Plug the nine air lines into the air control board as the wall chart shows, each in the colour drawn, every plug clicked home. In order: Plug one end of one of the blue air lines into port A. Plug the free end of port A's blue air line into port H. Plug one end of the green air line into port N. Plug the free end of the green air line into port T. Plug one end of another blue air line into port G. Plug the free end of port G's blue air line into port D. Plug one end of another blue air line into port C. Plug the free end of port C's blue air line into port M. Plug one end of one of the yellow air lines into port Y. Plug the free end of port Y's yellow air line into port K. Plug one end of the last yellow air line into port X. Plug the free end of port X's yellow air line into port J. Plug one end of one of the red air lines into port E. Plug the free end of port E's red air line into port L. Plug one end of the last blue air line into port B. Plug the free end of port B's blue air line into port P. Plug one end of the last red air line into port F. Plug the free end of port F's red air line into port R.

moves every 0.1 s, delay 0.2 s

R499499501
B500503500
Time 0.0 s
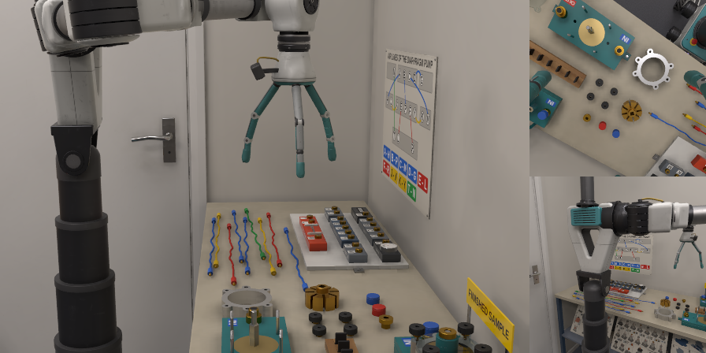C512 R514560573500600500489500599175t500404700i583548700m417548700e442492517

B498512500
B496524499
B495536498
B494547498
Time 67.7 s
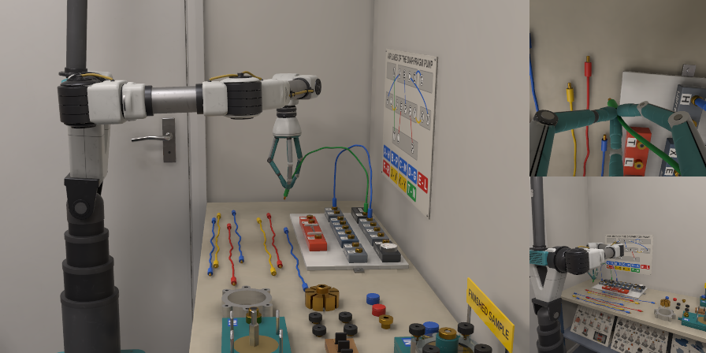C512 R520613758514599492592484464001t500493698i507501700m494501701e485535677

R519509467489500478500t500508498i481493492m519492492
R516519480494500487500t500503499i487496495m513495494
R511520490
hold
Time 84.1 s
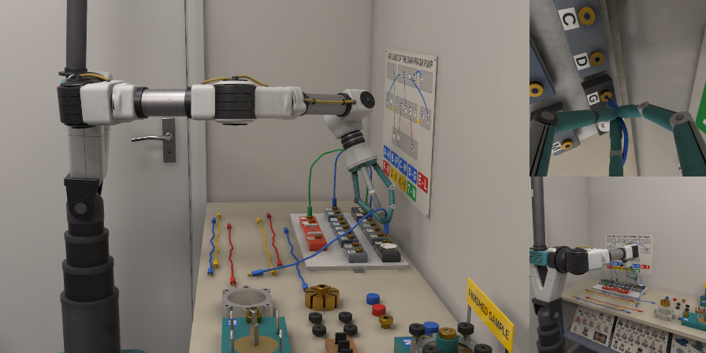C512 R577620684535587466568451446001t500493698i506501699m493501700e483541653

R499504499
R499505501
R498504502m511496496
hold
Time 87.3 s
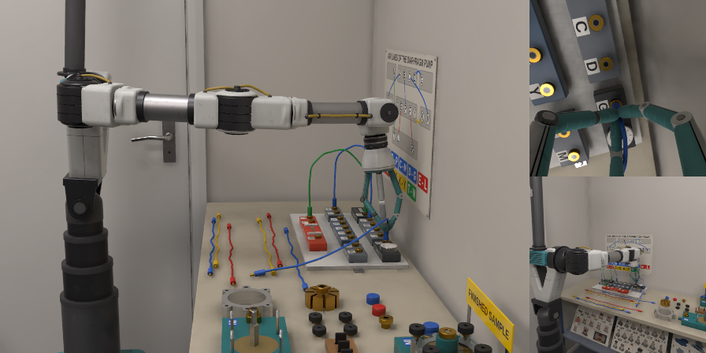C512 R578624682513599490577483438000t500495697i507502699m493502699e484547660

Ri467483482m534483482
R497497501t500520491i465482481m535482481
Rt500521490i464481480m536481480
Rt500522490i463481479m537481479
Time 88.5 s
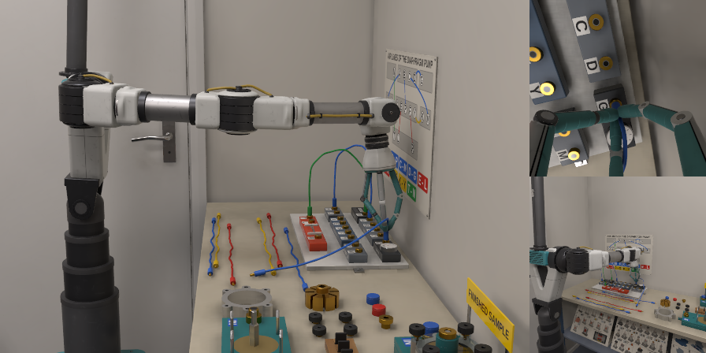C512 R577624682512599490577484438003t500492697i508503698m492502699e484546659

R487491509i504503501m493505501
R481483513500506501500m496503500
R477476514501513502500t500501500i499499500m500501500
R477469512502522503500m502498500
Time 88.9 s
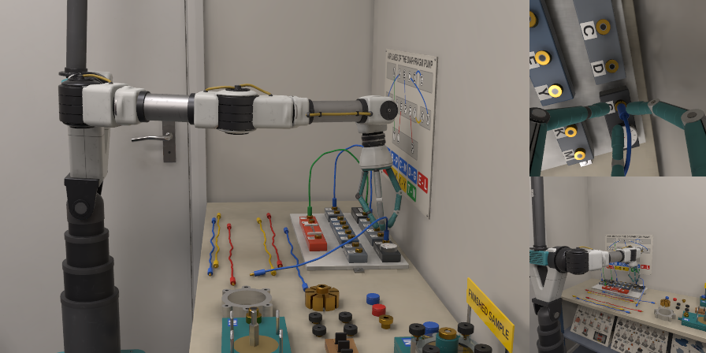C512 R574621685512599490576484437025t500482699i516509700m482511700e483545656

R477465508502529505500m503498500
R478464503501534506500
R477466500501537506500
R475471496500538506500
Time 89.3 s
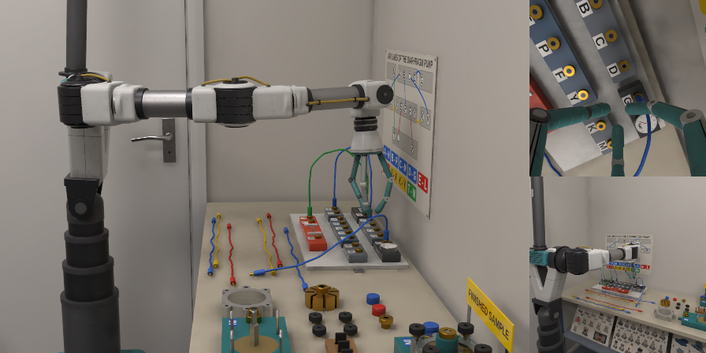C512 R566611687504599489554489417022t500483699i515509700m485509700e483540655

R473474492498538506500
R470479489497538506500
R468482488496538506500
R466485486495538505500
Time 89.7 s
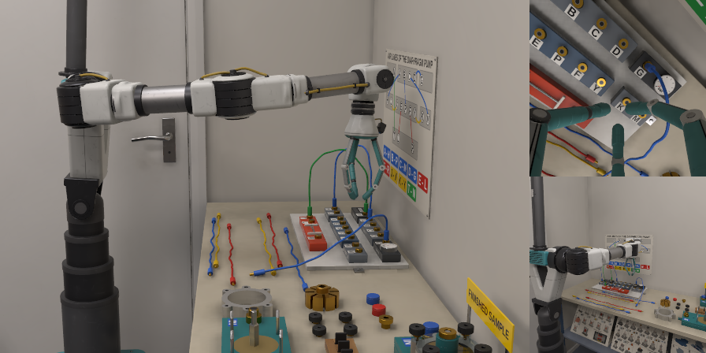C512 R557602685493599489514490401021t500483699i515509700m485509699e482536653

R464488484494538506500
R464489484493538506500e493496480
R464490483492538506500e491489479
R464490483491538506500e490481480
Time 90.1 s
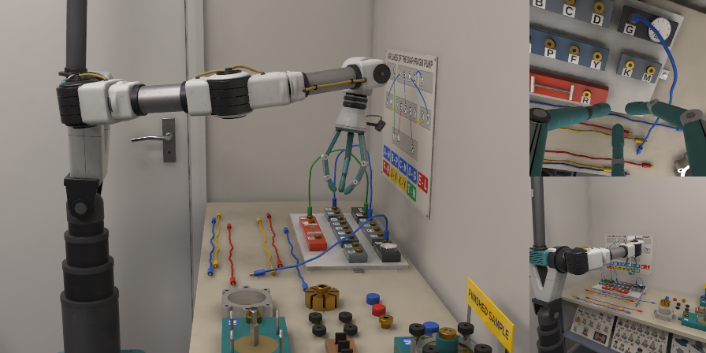C512 R545598680482598489471484406021t500483699i515509700m485509699e480535645

R465492483490537506500e489478482
R467496482489537506500e490482484
R469501482488537506500e492488486
R472506481487537505500e494495487
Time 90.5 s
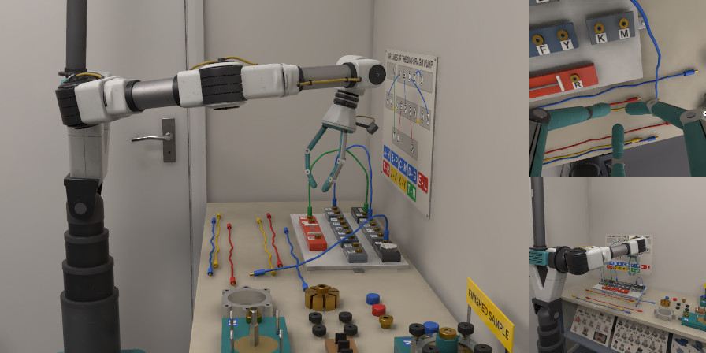C512 R533595674471595488435471429021t500483699i515509700m485509699e476528638

R475511480486536505500e495500488
R478516480485535505500
R481522479484535506500
R485526479483535506500
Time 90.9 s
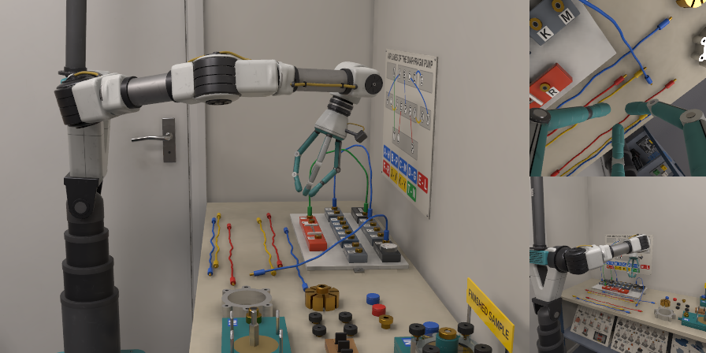C512 R524599667460591488415459467021t500483699i515509700m485509699e474527633

R486529478482534505500
R486531479481533505500
R487533478480532505500
R488533478479532505500
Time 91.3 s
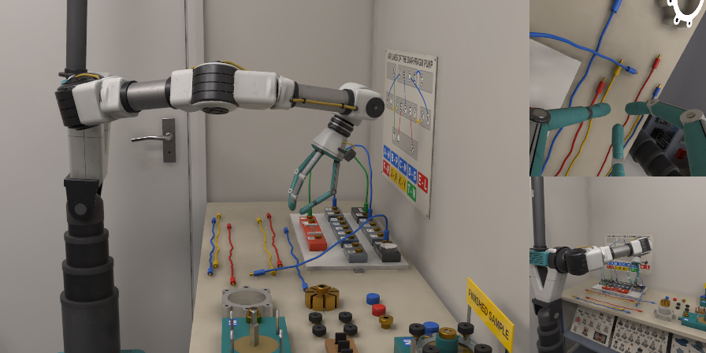C512 R518608659450586488414451512021t500483699i515509700m485509699e474532631

R488533478478531505500
R488531479478530504500
R488529480478527504500
R489526483481523504500
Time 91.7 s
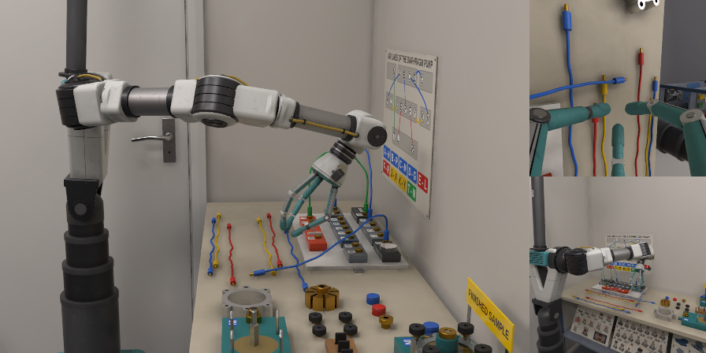C512 R514619651440579488429454554021t500483699i515509700m485509699e475539631

R491521486484519503500
R494513492489512502500
hold
hold
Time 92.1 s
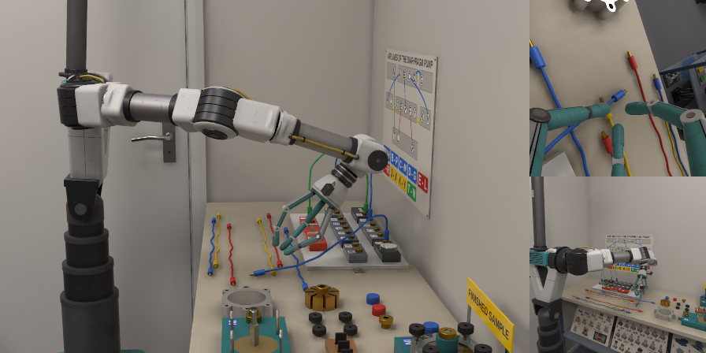C512 R511627646434574488447465577021t500483699i515509700m485509699e475545633

R498499500
hold
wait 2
R488505501500496496500
R478512500499493492500
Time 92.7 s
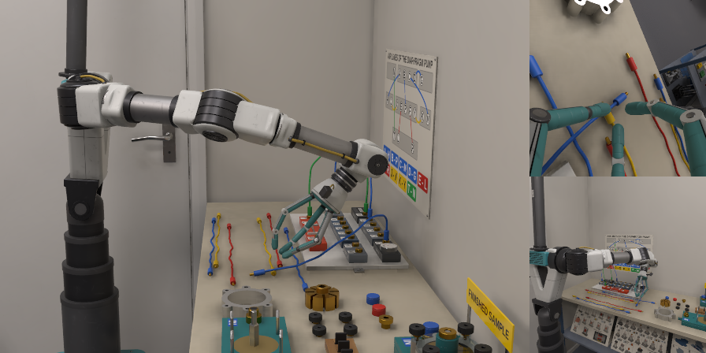C512 R511627646434574488448466578021t500483699i515509700m485509699e476545633

R471518500499491490500
R472521501499492491500
R480522502499494494500
R488519501
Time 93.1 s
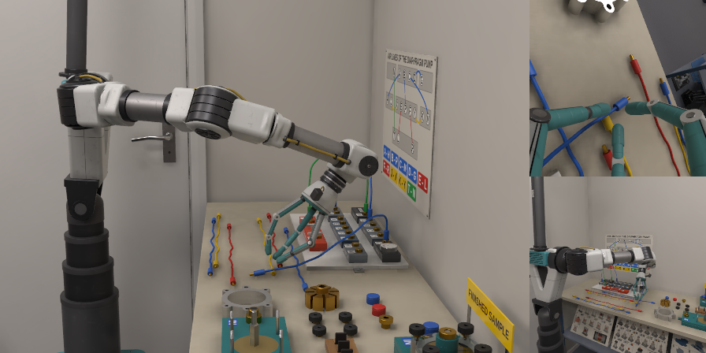C512 R505632645441579482439472574021t500483699i515509700m485509699e470542623

R494513501
hold
R499501501
hold
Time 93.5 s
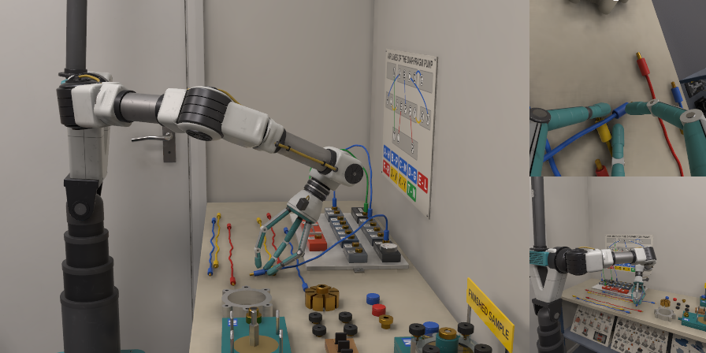C512 R501639645445581479435475572021t500483699i515509700m485509699e469543621

hold
hold
hold
Rt500506500i496498500m507495500
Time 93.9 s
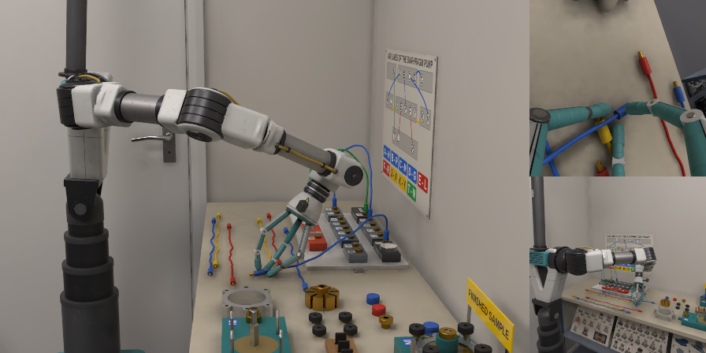C512 R501639645445581479435474572021t500483699i515509700m486509699e469544621

hold
hold
hold
Ri498498499m503498500
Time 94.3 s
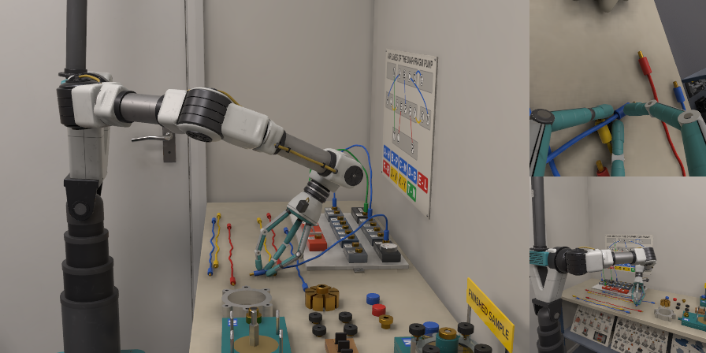C512 R501639645445581479435474572011t500488700i512507700m491505700e469544621

Ri497498498m505498499
Ri496498498m506497499
Rm505498498
Ri496499499m505498497
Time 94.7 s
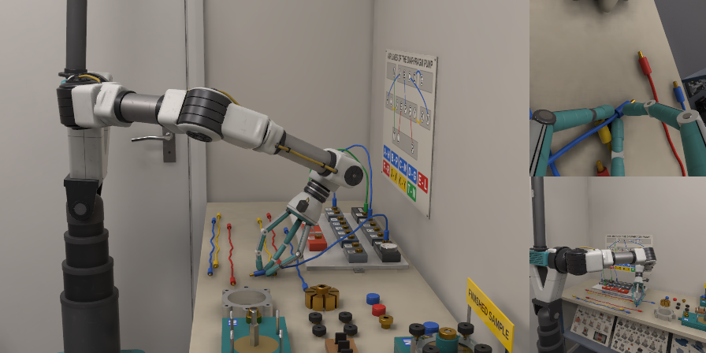C512 R501639645445581479435474572009t500488700i512506699m493504700e469544621

Ri496500500m504498497
hold
hold
Rt500503500i501500500m498501501
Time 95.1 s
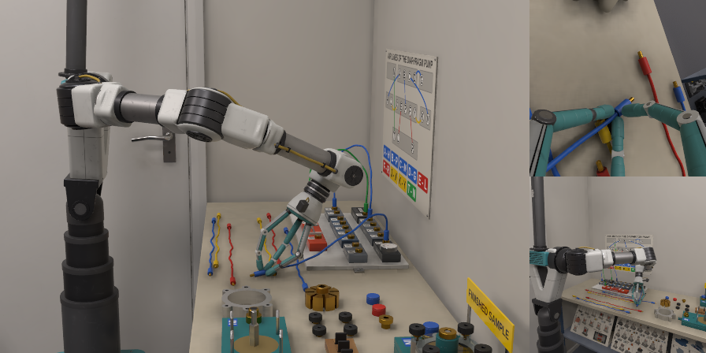C512 R501639645445581479435474572008t500488700i510507699m494504699e469544621

Rt500506500
hold
Rt500508497i491494497m508495497
R499497501t500508496i489493496m510493496
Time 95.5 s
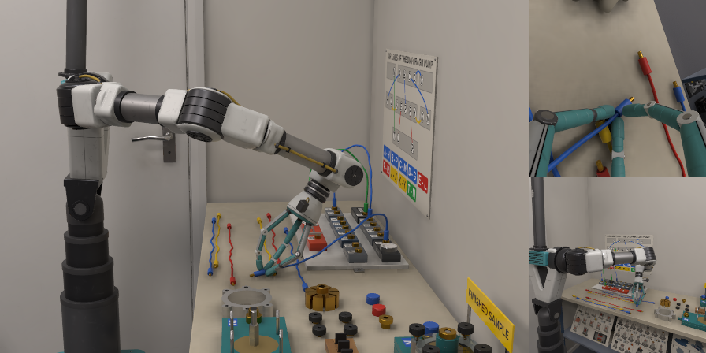C512 R501639645445581479435474572008t500491700i511507699m493505699e469544621

R501487501
R504476502i491494497e499488501
R508463506500500498500e499482501
R510454513501501495500e499475501
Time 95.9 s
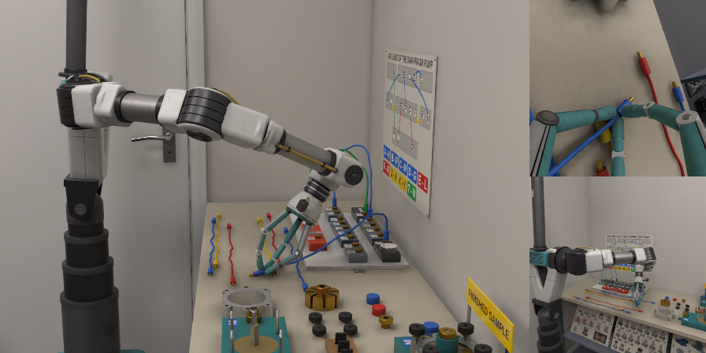C512 R502637645445581479435474572004t500491700i508505698m494504699e469542621

R514450525501502491500e498474501
R517449535502503486500
R519451544502504482500
R519452548502505480500
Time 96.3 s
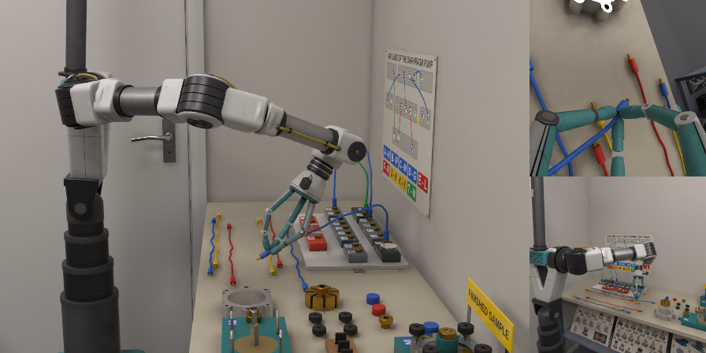C512 R506623650450585481435478573004t500491700i507505698m494504699e468533621

R519454551503505480500
R520456551504505480500
R523458551505505479500
R527462549505506478500
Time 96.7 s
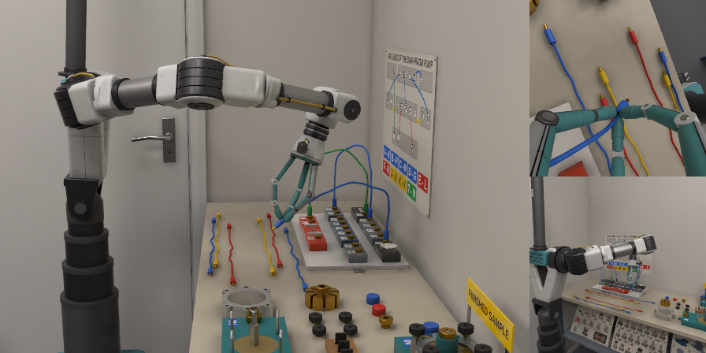C512 R515608666470594485435491576004t500491700i507505698m494504699e467524622

R535472545505506477500
R544485539506507477500e504489512
R553498531506506477500e506498511
R558509522506506478500e507504510
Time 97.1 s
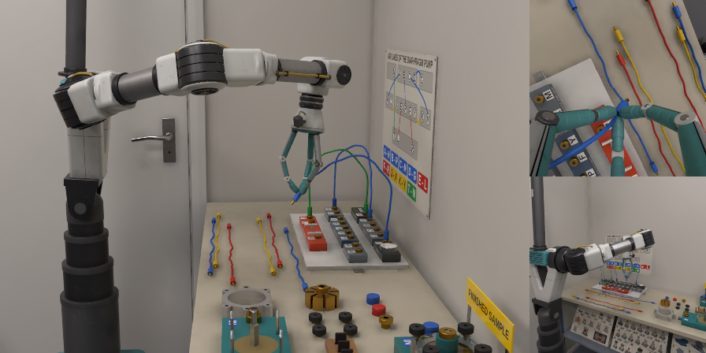C512 R527597682495600492440503580004t500491700i507505698m494504699e468518626

R560515518506505478500e509512509
R560519515507505479500
R560521515507505479500
R558524514507505480500
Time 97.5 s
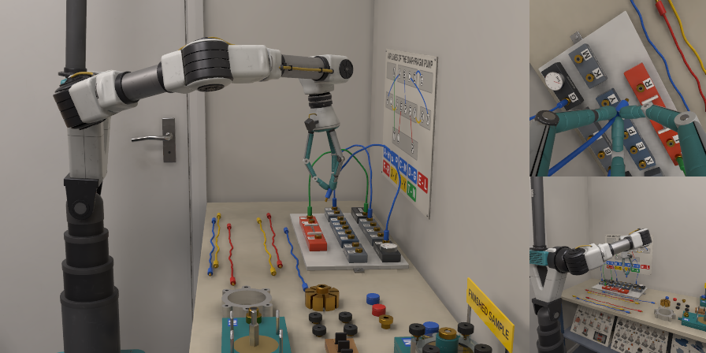C512 R548600691519598498447512584004t500491700i507505698m494504699e471520631

R551527512506504483500
R542530510504503487500
R530531507503502491500
R519529505
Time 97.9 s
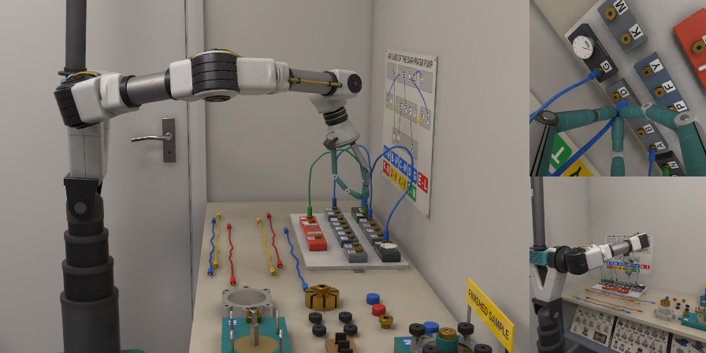C512 R569608696539592504455515588003t500491700i507505698m494504699e475527635

R509520503
R503509502500500499500
hold
hold
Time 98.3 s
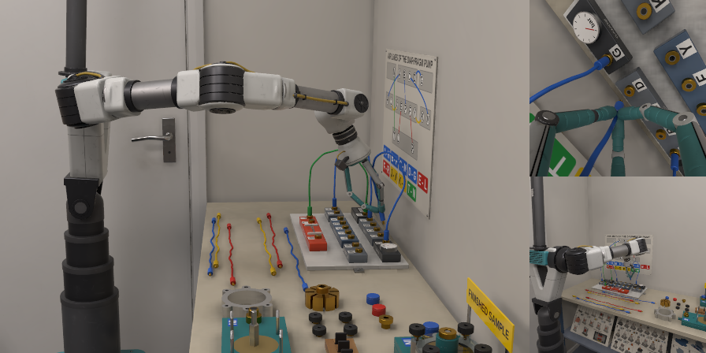C512 R576617697544590505457516589002t500491699i505503698m494504699e477532638

hold
R499501500500500503500
R499502499501500507500
R499503499501500511500
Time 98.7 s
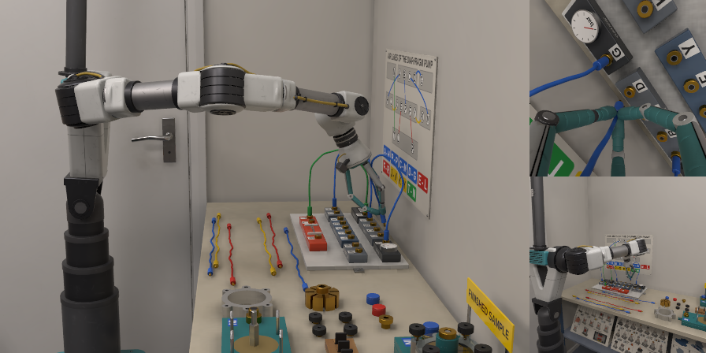C512 R576617697543590505457516589002t500491699i505503698m494504699e477532638

R500504498501500512500
R500503499501500511500
R499502500501500509500
R499503501501500506500
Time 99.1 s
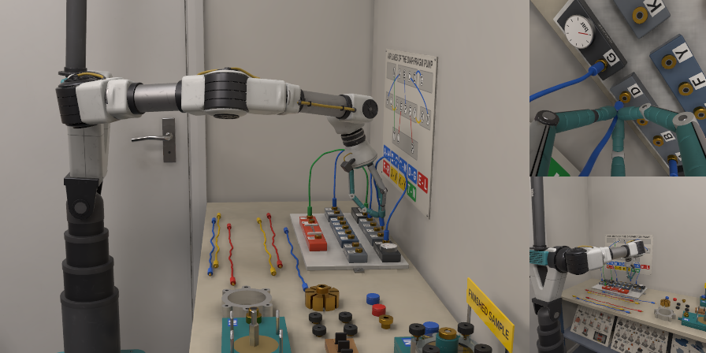C512 R576619697531595506455509589002t500491699i505503698m494504699e479536643

R500503502
R501503502
R500503502
R499504502
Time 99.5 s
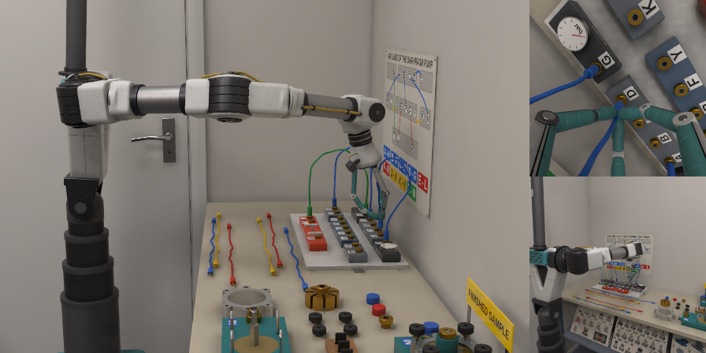C512 R576621697526596507455506589002t500491699i505503698m494504699e480538646

R498504501
R498504501
R499503500
hold
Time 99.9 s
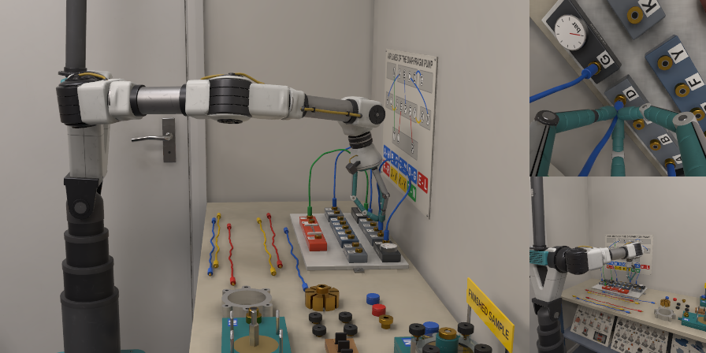C512 R576622697527596507455506589002t500491699i505503697m494504699e480538646

hold
hold
R500503501497500503500
R500504501495500506500
R501505502493500508500
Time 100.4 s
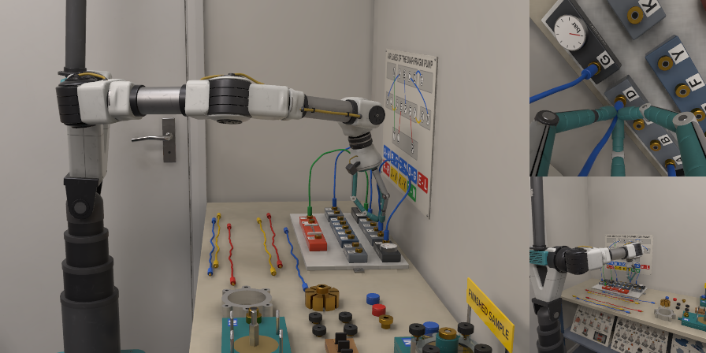C512 R576622697526596507455506589002t500491699i505503697m494504698e481539647

R500506502493501509500
R500505502t500509497i495497498m509494497
Rt500510496i494496497m511493496
Rt500511496i492495497m512492495
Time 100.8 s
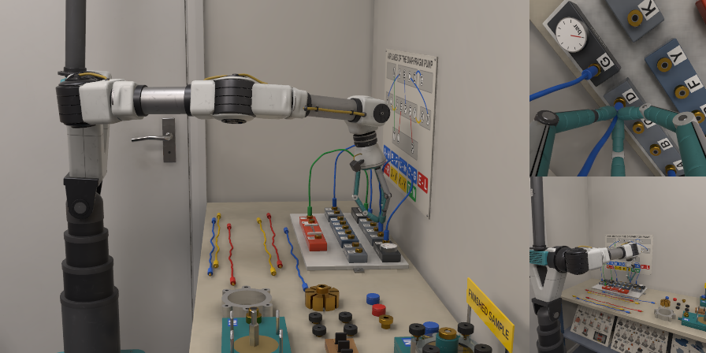C512 R576623697518598501455508589002t500491699i505503697m494504698e483540657

R498504499499500501500t500512496i491494497m514492495
Rt500513495i490494496m515491494
Rt500514495i488493495m516490493
Rt500515494i487492494m518489492
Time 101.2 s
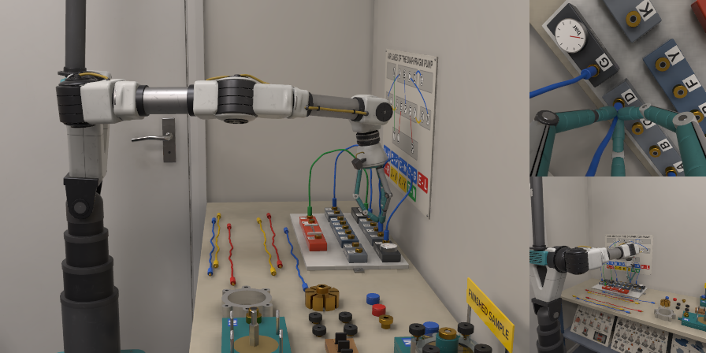C512 R576623698517599500455508589001t500492699i505503697m494504698e484540659

R498506499t500516494i486491494m519488492
R498508499t500517493i484491493m520488491
R498511499t500518493i483490492m522487490
R498513498t500519492i482489491m523486489
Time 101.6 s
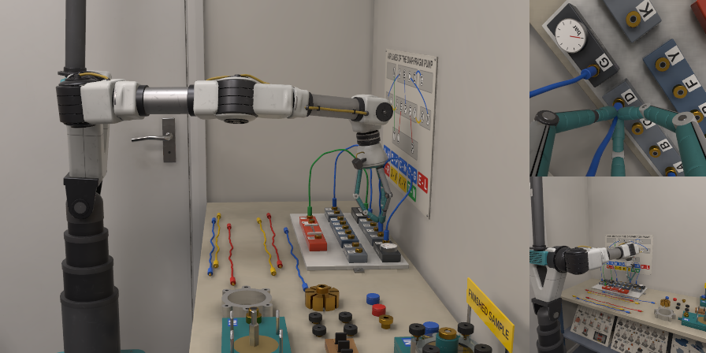C512 R576623698517599500455508589001t500492699i505503697m494504698e484540659

R498514498t500520492i480488491m524485489
R498515498t500521491i479488490m525485488
R498511499t500522491i478487489m526484487
R498507499t500523490i477487488m528483486
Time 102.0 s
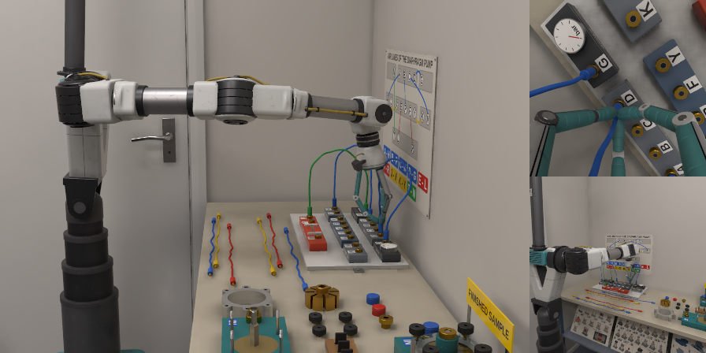C512 R576624698517599500455508589001t500492699i505503697m494504698e484541659

R498504499t500524489i476486487m529482485
R498500499t500525489i474485486m530482484
R498498499t500526488i473484485m531481483
R498497498t500527488i472484485m533480482
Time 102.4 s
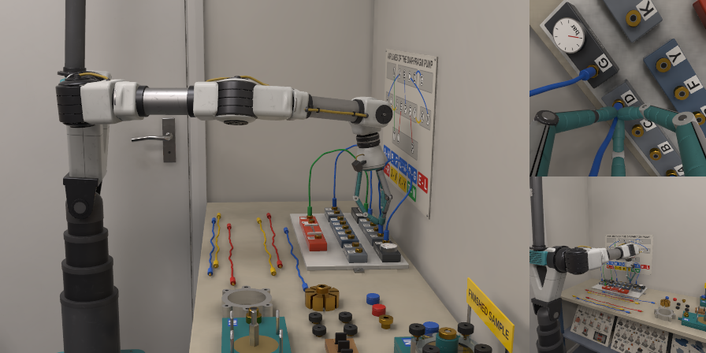C512 R576624698517599500455508589001t500492699i505503697m494504698e484541659

Rt500528487i471483484m534480481
R498497499t500529487i470482483m535479480
Rt500530486i468481482m536478479
R498497499t500531485i467481481m537477478
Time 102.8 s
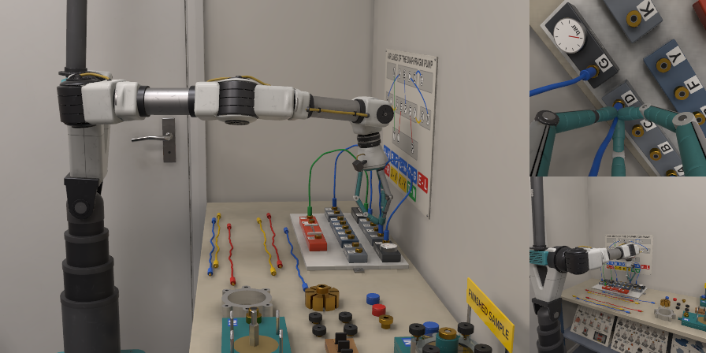C512 R576624697516599500455508589001t500493699i505503697m494504698e484541659

Ri466480480m538477477
Rt500533484i465479479m539476476
hold
R498498499t500523489i475485486m529482484
Rt500505497i494496497m508494496
Rt500492501i509504502m493503501
R497498499t500490501i511506503m490505501
R491494500t500490501i512507503m489505501
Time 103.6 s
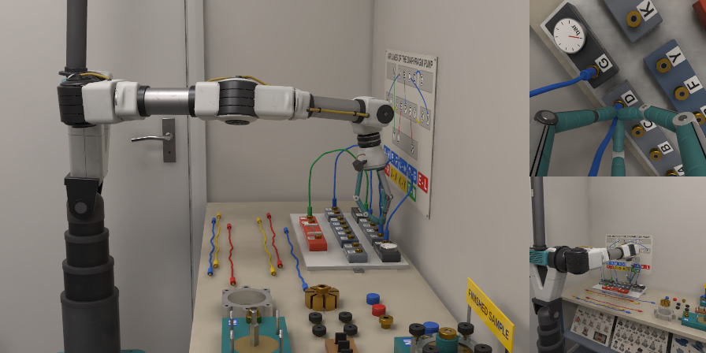C512 R576624697516599500455508589003t500490699i505503697m493505698e484541659

R482491502t500496500i504503501m495502501
R472486503t500501500m499500500
R463483504500499500500i499499500m501499500
R456479506501493501500t500501500e488477465
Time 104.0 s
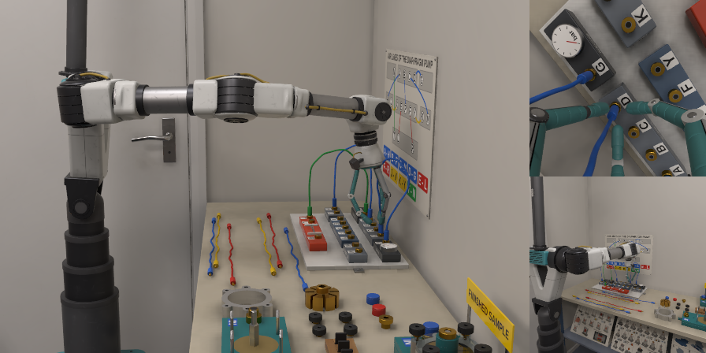C512 R572622697516599499455508589024t500482699i516509700m484509700e482538653

R452477507502486502500m501500500e486478464
R458477506503476502500m501500500e486486466
R466480505504468502500e487497469
R474486504505463501500
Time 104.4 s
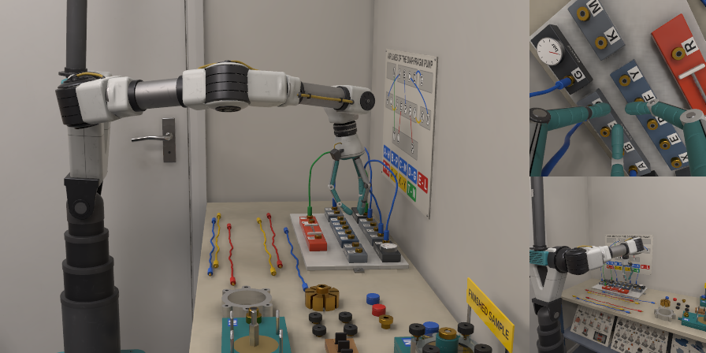C512 R557615699516599503443507582022t500483699i515509700m485509699e478530640

R478493505505462500500
R479498507506461498500
R479501509506461497500
R478503509506461496500
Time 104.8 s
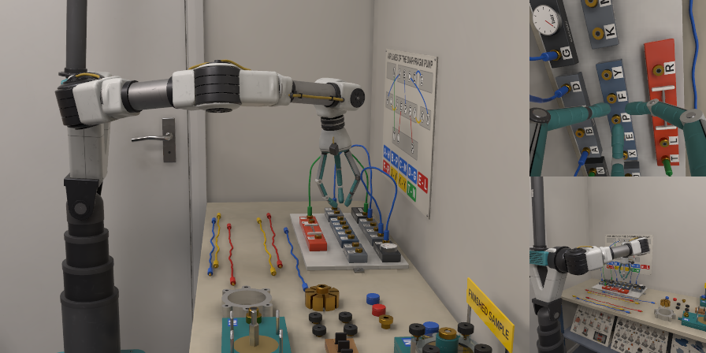C512 R549612701512598515414503550021t500483699i515509700m485509699e474531631

R478504510507462495500
R477505510507462493500
R478506510508462492500
R477507510508462491500
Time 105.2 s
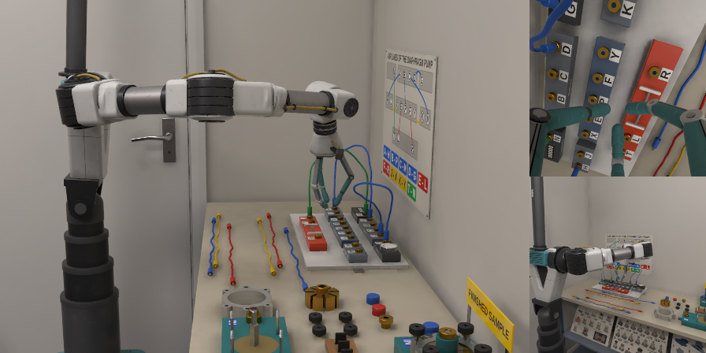C512 R542613705508596527401507508021t500483699i515508700m485509699e471537625

R478507510508463490500
R478508511509463488500
R478509510509463487500e488519484
R478509511510464486500
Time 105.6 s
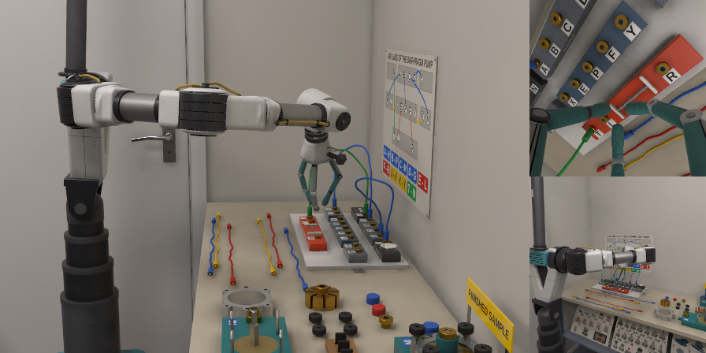C512 R534616709505592538408519466021t500483699i515508700m485509699e467543619

R479509510510465485500
R479511510510465484500
R480512509510466483500
R480513510510466482500
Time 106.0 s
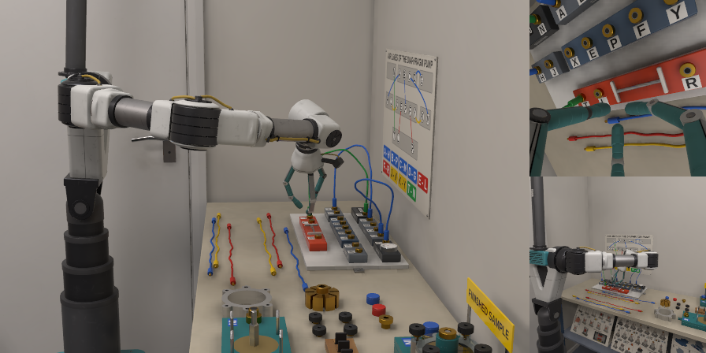C512 R527619713502587550434538435021t500483699i515508700m485509699e463550614

R481514509511467481500
R482516509511469481500
R484516507510471481500
R486514506509475483500
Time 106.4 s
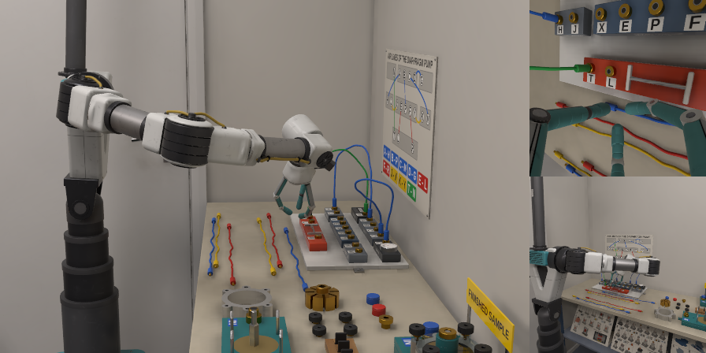C512 R521624717498580560473557423021t500483699i515508700m485509699e459558611

R488511506508480486500
R492507505505487491500
R496503503503494495500
hold
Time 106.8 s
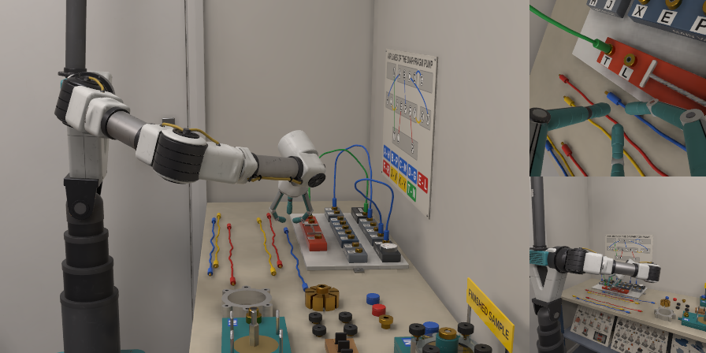C512 R517628719495575566503566425021t500483699i515508700m485509699e456565609

hold
hold
R497505513497505500500
R495510525494510500500e511493509
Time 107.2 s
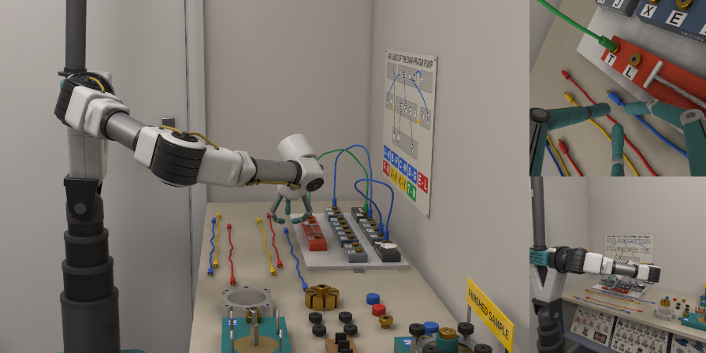C512 R517628719496574567505567426021t500483699i515508700m485509699e456565609

R494514535492514500500
R494515536491514500500
R495517527493511500500
R496517516496507500500
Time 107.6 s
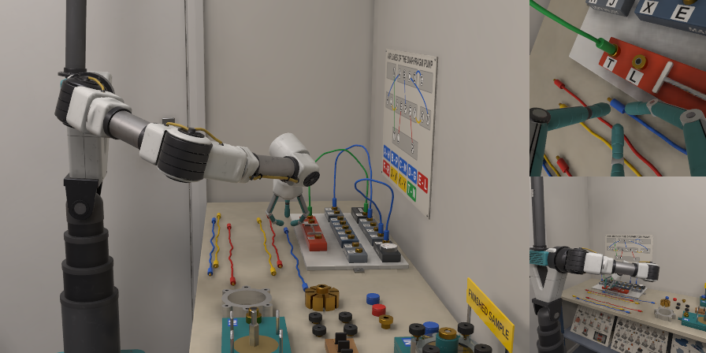C512 R516633728504579561495561421021t500483699i515508700m485509699e460563613

R496512507
R495506502
R494501500
R494500499
